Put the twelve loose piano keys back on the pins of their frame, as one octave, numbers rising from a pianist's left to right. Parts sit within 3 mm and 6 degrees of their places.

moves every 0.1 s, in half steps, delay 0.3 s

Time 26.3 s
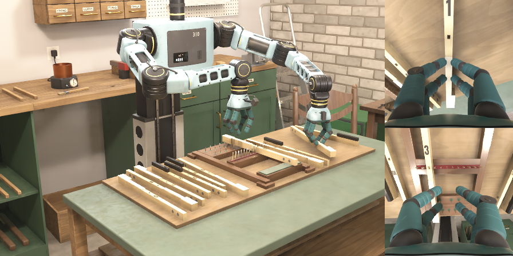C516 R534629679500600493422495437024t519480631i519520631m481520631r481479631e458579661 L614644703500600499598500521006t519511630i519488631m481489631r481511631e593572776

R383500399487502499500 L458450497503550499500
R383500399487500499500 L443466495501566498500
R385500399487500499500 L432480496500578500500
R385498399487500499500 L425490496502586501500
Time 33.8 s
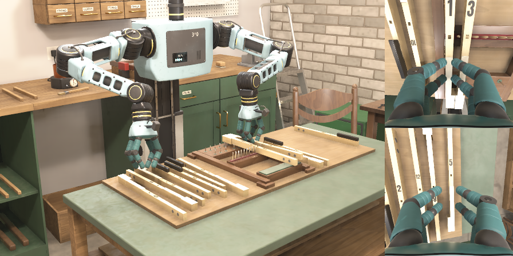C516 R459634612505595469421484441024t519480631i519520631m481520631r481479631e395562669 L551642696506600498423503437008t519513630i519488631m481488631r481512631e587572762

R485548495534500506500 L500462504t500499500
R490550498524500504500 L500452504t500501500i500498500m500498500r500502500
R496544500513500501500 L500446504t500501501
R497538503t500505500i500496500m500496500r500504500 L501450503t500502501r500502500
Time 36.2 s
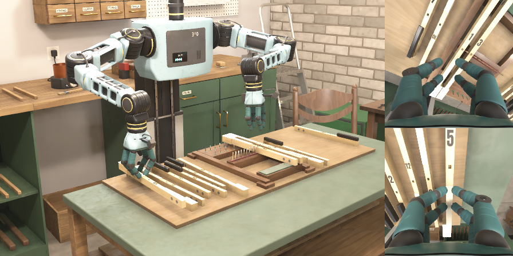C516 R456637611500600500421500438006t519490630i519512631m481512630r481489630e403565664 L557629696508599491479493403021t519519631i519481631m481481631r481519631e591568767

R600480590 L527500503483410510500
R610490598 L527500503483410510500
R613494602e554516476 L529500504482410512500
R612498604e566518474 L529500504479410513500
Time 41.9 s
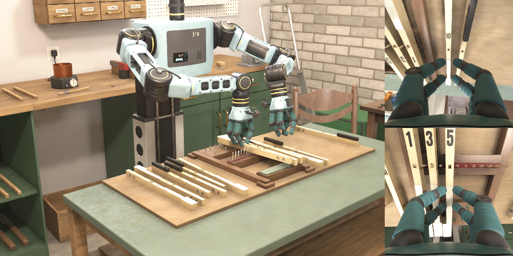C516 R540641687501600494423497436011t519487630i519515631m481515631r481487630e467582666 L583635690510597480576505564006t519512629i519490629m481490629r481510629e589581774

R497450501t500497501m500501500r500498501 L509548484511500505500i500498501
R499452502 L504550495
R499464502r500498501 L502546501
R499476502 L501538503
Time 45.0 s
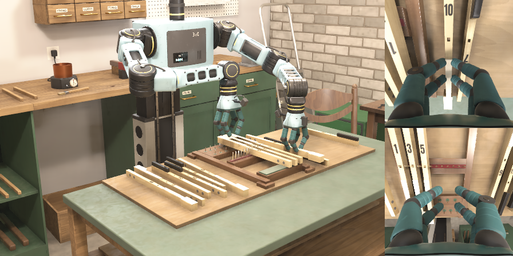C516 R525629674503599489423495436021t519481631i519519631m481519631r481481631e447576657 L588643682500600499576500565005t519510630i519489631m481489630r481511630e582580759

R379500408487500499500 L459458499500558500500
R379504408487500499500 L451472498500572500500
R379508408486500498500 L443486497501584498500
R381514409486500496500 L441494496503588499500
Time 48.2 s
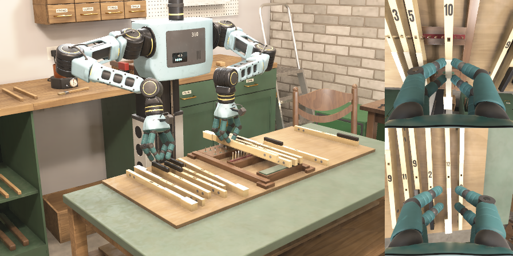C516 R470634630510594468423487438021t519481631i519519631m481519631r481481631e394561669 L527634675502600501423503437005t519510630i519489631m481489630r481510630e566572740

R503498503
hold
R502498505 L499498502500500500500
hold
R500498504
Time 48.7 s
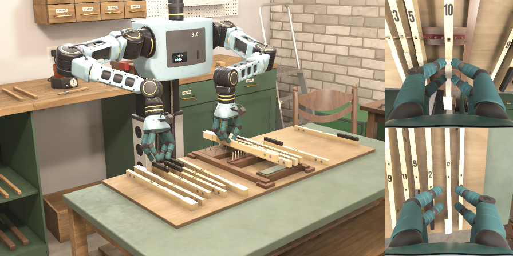C516 R470634630510594468423487438021t519481631i519519631m481519631r481481631e394561669 L527634675503600501422503437005t519510630i519489631m481489630r481510630e566572740

L500498504
hold
hold
Lt500478487i500537472
L500502504
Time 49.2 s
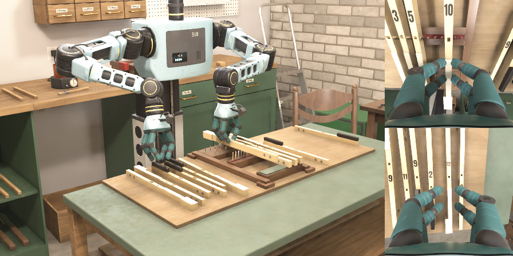C516 R470634630510594468423487438021t519481631i519519631m481519631r481481631e394561669 L527634675503600501422503437005t519510630i519489631m481489630r481510630e566572740

hold
L500504504
L501506503
L501510503
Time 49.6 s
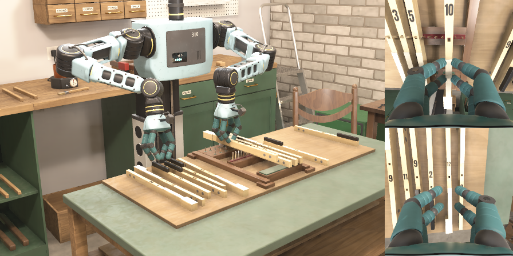C516 R470634630510594468423487438021t519481631i519519631m481519631r481481631e394561669 L527634676503600501422503437005t519510630i519489630m481489630r481511630e566572740

L501512503
L501512503
L500512504
L500512504
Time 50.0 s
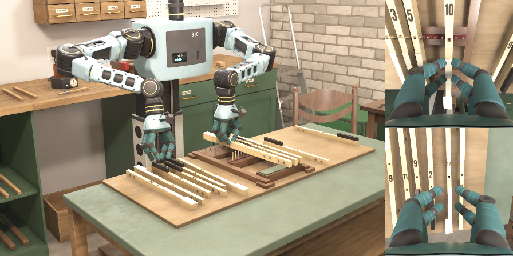C516 R470634630510594468423487438021t519481631i519519631m481519631r481481631e394561669 L527636675503600501422503437005t519511630i519489630m481489630r481511630e565573740

L500510504
L501510503
L499510502
L499512502
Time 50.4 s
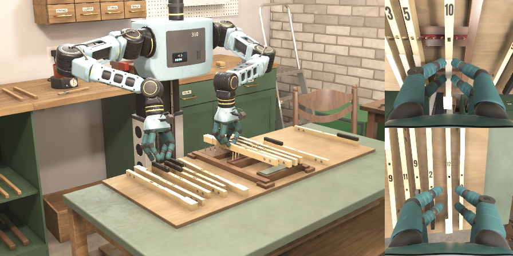C516 R470634630510594468423487438021t519481631i519519631m481519631r481481631e394561669 L527638676503600501422503437005t519511630i519489630m481489630r481511630e565574740

L499512502
L501512503
L501512503
L500510504
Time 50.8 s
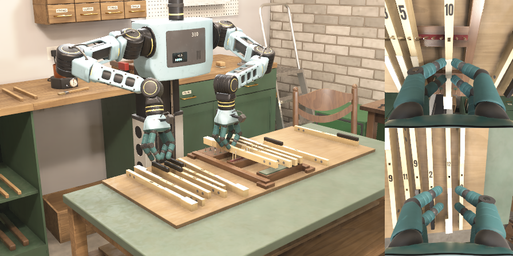C516 R470634630510594468423487438021t519481631i519519631m481519631r481481631e394561669 L527640675502600501422503437005t519510630i519489630m481489630r481511630e565575740

L500506504
hold
L501500503
hold
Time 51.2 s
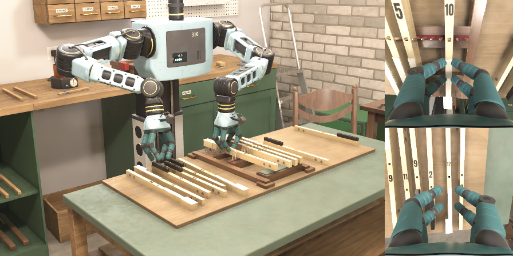C516 R470634630510594468423487438021t519481631i519519631m481519631r481481631e394561669 L527642676503600501422503437005t519511630i519489630m481489630r481511630e564575741

hold
Lt500478488i500537473m500536474
hold
hold
L502498505
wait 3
R499500502504500502500t500503499i500497499m500497499r500503499 Lt500488495i500521489m500520490r500481491
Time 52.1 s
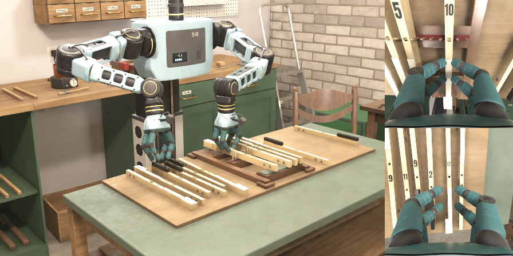C516 R470634630510594468423487438021t519481631i519519631m481519631r481481631e394561669 L527643676503600501422503437005t519511630i519489630m481489630r481511630e565576741

R497506503510500502500t500507498i500490497m500491497r500510497 Lt500501500i500501500m500501500r500501500
R493514501521500507500t500503499i500496499m500496499r500504499 Lt500502500i500498500m500498500r500502500
R488524501531500509500t500506498i500490497m500491497r500510497 L501496503t500502500i500498500m500498500r500502500
R487534501538500512500t500497501i500504502m500504502r500496502 L501488503
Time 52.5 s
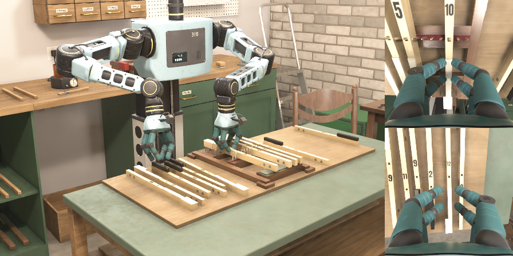C516 R470634630509595470423488437016t519484630i519516630m481516630r481484630e394561669 L527643676503600501422503437007t519512630i519489631m481488630r481512630e565576741

R487544501538500512500r500495502 L501476503
R488550501531500509500 L501460503t500499499
R492550503521500507500 L500448504t500500499i500499500m500499500
R494544504511500505500 L498442504t500501500i500498500r500501500
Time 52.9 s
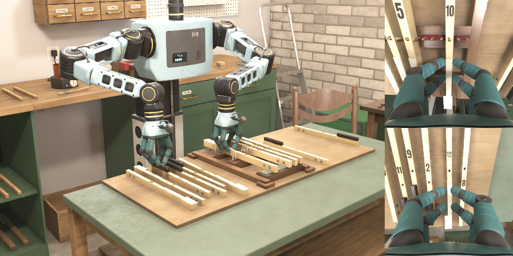C516 R467640630503599490424496436013t519485630i519514630m481514630r481486630e399564666 L527641676503600501422503437011t519514630i519487631m481486630r481514630e565575741

R498536505505500502500 L498444504t500502501m500498500
R498526504 L501458503t500502501i500498500r500502500
R499516502 L501474503r500502501
R501508503 L501486503
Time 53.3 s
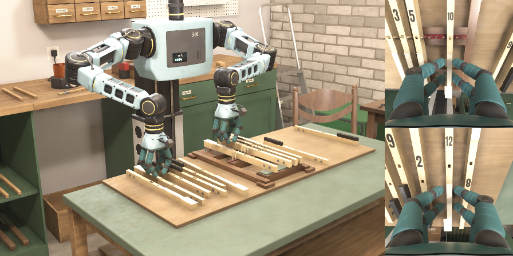C516 R466648631500600500424500436017t519483631i519517631m481517631r481483631e402567664 L527632676503600501422502437013t519514630i519485631m481486631r481514630e567571741

hold
hold
Rt500504500i500495500m500495500r500505500
Lm500499501
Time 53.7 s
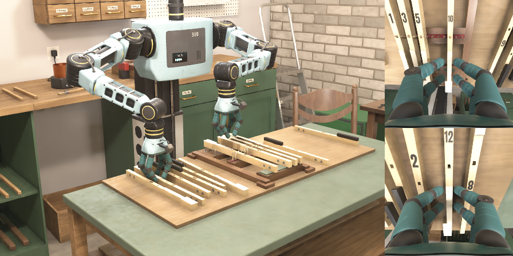C516 R466651631500600500424500436017t519483631i519517631m481517631r481483631e403568664 L527629676503600501422503437015t519515631i519484631m481485630r481516631e567569740

Rt500504500i500494500m500495500r500505500
Rt500504500i500494500m500495500r500505500
Rt500504500i500499500m500499500r500501500
Rt500509496i500485493m500486494r500515493
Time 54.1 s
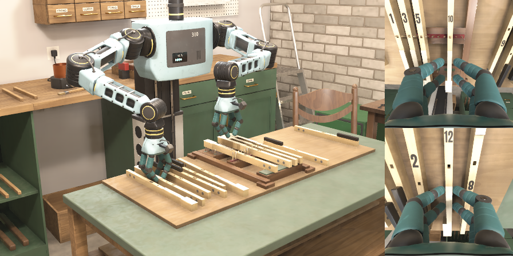C516 R466651631500600500423500436010t519487631i519513632m481513631r481487631e403568664 L527629676503600501422503437015t519515631i519484631m481484631r481516631e567569740

Rt500518490i500471482m500472483r500529483
Rt500524485i500461472m500462473r500538473
Rr500536474
Rm500464475r500536475
hold
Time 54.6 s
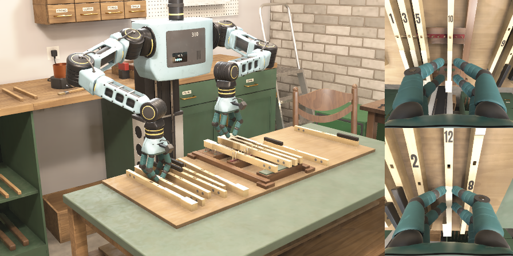C516 R466651631500600500423500436006t519489630i519511631m481511631r481489631e403568664 L527629676503600501422503437015t519515631i519484631m481483631r481516631e567569740

hold
R499496502 L509500508498500499500t500504501i500497501m500498500r500503500
R499494502 L520500515496500498500i500497501
R499484502 L542500529493500497500t500503500i500497500
R501472503 L562498542489500495500
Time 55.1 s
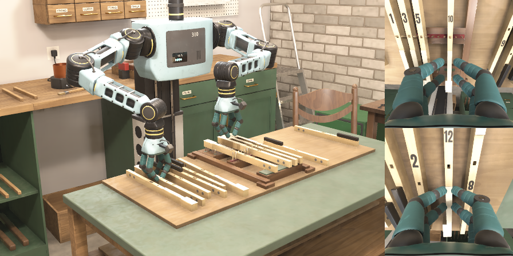C516 R466651631500600500423500436005t519490630i519511631m481511630r481489630e403568664 L527629676503600501422503437015t519516631i519484631m481483631r481516631e567569741

R501454503 L588498558485500494500
R502440505 L607500571482500492500
R508432508 L620502579480500491500
R516430514 L625506583480500491500
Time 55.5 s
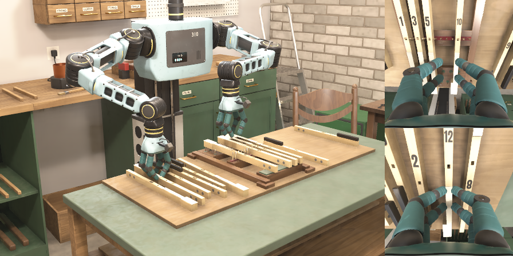C516 R466648630500600500423500436005t519490630i519511631m481511630r481489630e402567665 L535629680505600496422501437021t519519631i519481631m481482631r481519631e577569748

R534436528 L627512584480500491500
R554442541 L625516583481500489500
R578458560e544504475 L615520576482500490500
R599472574497502501500 L602520566484500491500
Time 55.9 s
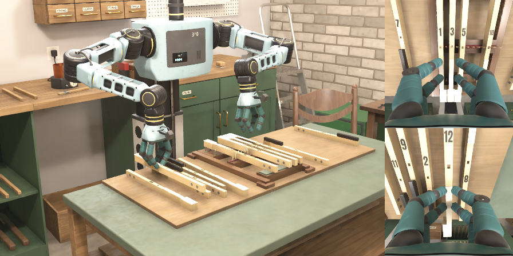C516 R468637632500600500423500436005t519490630i519511631m481511630r481489630e401564665 L555629693510598484422497437022t519519631i519481631m481482631r481519631e592568770

R611486586 L578518552487500494500
R618494589 L556512537491500496500
R621498592 L532506523
R621498592498500499500 L515502511499500497500
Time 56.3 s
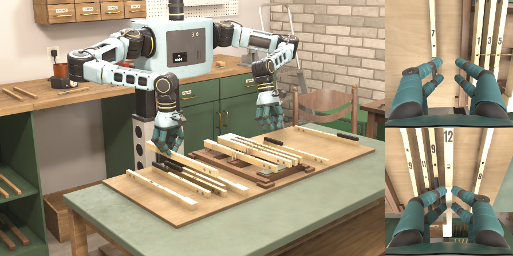C516 R481630642499600499423499436005t519490630i519511631m481511630r481489630e410566660 L574633704515595473422494438022t519519631i519481631m481481632r481519631e597567790

R619498591 L505500504
R613498586498502499500
R600502576
R581506564
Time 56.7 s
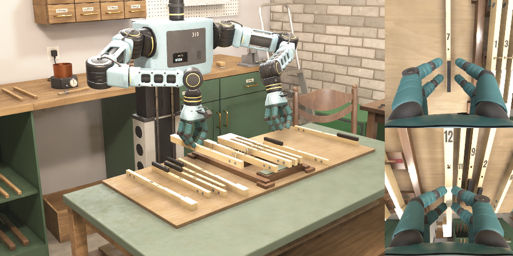C516 R502630657499600499423498436005t519490630i519511631m481511630r481489630e429571656 L580634708516594470422494438022t519519631i519481631m481481632r481519631e597567795

R556512546498500499500
R535516530
R517516516t500522487m500464474
R506512507
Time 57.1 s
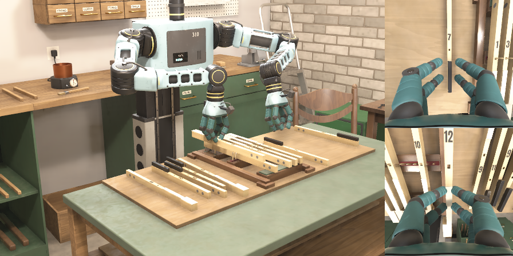C516 R519631669498600498422497437005t519490630i519511631m481511630r481489630e445575657 L580634708516594470422494438022t519519631i519481631m481481632r481519631e597567795

hold
R497502501
hold
hold
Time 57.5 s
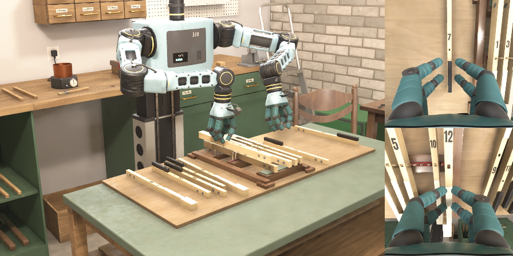C516 R522634672498600498422497437005t519490630i519511631m481511630r481489630e448576658 L580634708516594470422494438022t519519631i519481631m481481632r481519631e597567795

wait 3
R496500498 L496500500
hold
hold
R497498501
hold
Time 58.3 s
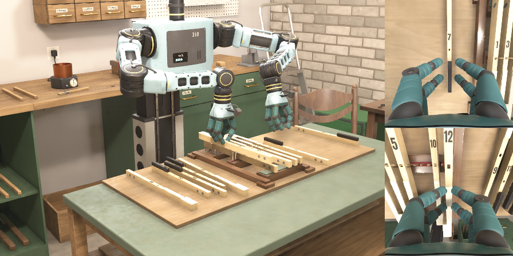C516 R522634672498600498422497437005t519490630i519511631m481511630r481489630e448576658 L580634708516594470422494438022t519519631i519481631m481481632r481519631e597567795

hold
R499500502
R498502504497500497500
R498506504495500496500
R497506503493500495500t500521488i500462472r500535476
R497508503495500496500
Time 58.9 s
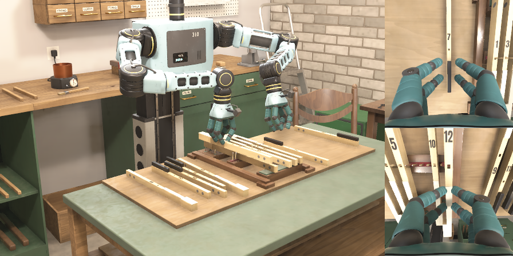C516 R522634672499600497422497437005t519490630i519511631m481511630r481489630e448576658 L580634708516594470422494438022t519519631i519481631m481481632r481519631e597567795

R497510501
R497512501
R497512501
R497512501
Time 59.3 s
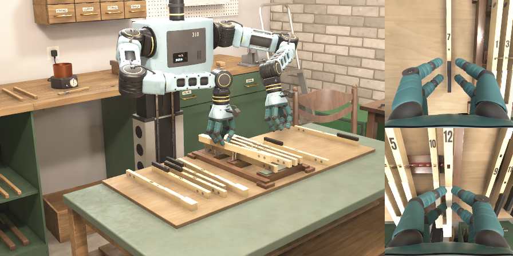C516 R522636672501600495422497437005t519489630i519511631m481511630r481489630e447577658 L580634708516594470422494438022t519519631i519481631m481481632r481519631e597567795

R497512501
R497512501
R497510501
R499510502
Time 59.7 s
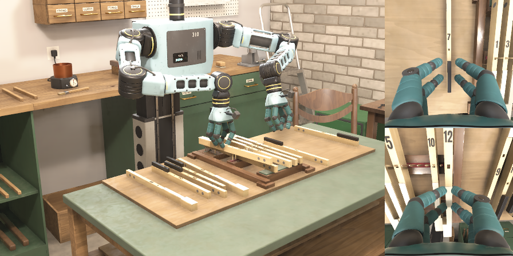C516 R522638672501600495422497437005t519489630i519511631m481511630r481489630e447578658 L580634708516594470422494438022t519519631i519481631m481481632r481519631e597567795

R499510502
R499508502
hold
hold
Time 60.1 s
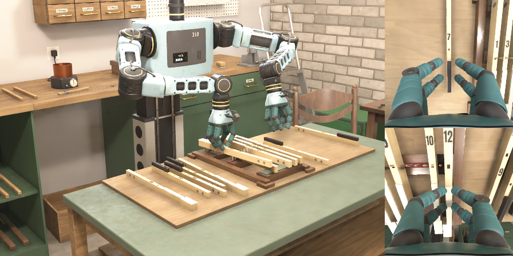C516 R522640672501600495422497437005t519489630i519511631m481511630r481489630e447579658 L580634708516594470422494438022t519519631i519481631m481481632r481519631e597567795

R497500501
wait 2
Rt500511495i500479488m500480489r500520490
Rt500501500i500501500m500501500r500501500
Rt500498500i500502500m500502500r500498500
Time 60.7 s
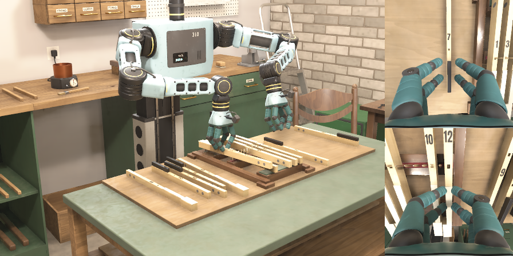C516 R522641672501600495422497437006t519489630i519511631m481511630r481489630e447579658 L580634708516594470422494438022t519519631i519481631m481481632r481519631e597567795

Rt500498500i500502500m500502500r500498500
hold
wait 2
Rt500499500i500502500m500501500r500498500
R499494502t500498501
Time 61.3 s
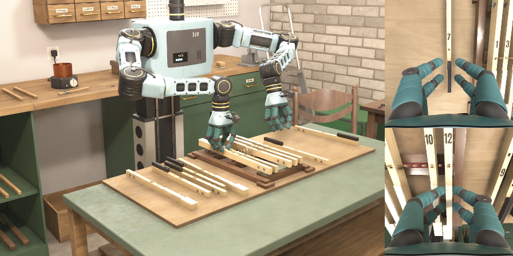C516 R522641672501600495422497437011t519487630i519514631m481514631r481487631e447579658 L580634708516594470422494438022t519519631i519481631m481481632r481519631e597567795

R499484502m500502500r500498500
R497472501t500498501
R497458501r500499500
R495452498500506500500t500495500i500504500m500505500r500495500
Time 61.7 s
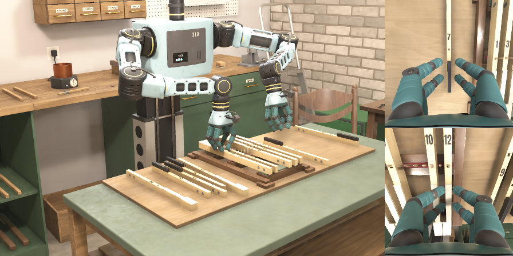C516 R522640672501600495422498437014t519485631i519516631m481515631r481485631e447579658 L580634708516594470422494438022t519519631i519481631m481481632r481519631e597567795

R491450492498514499500
R481458483497528497500
R473470473495544496500
R461484463496560494500
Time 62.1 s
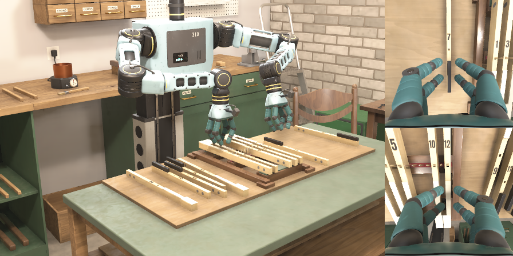C516 R521633671501600494420498440020t519481631i519518631m481518631r481482631e446576657 L580634708516594470422494438022t519519631i519481631m481481632r481519631e597567795

R454492456495574491500
R450498450494584489500
R447500446494588489500
R445500445495590487500
